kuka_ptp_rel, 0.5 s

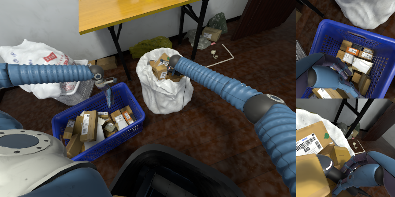R joints 77 -3 -85 60 26 -64 89, 869 261 423, 3 20 -98, 98 -18 -1, 40, tips 14 17 145, 23 72 143, 6 72 143, -10 72 138. L joints 44 90 -63 119 77 -66 65, 401 535 479, -60 -34 -72, -58 -44 69, 40, tips 14 -14 145, 23 -69 142, 6 -69 142, -10 -70 138. Torso joints 148. Camera 178 45 1161, 44 34 -83, 45 -88 -12

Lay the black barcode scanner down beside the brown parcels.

R: PTP_REL {A1 1.51, A2 0.72, A3 -0.34, A4 2.12, A5 1.43, A6 -1.55, A7 0.35}
R: GRIP(54.7)
R: SET_thumb({thumb_x 0.3, thumb_y -5.7, thumb_z -1.5})
R: SET_index({index_x 0.0, index_y 1.7, index_z -0.5})
R: SET_middle({middle_x 0.0, middle_y 1.7, middle_z -0.5})
R: SET_ring({ring_x 0.0, ring_y 3.5, ring_z -0.5})
L: GRIP(40.1)
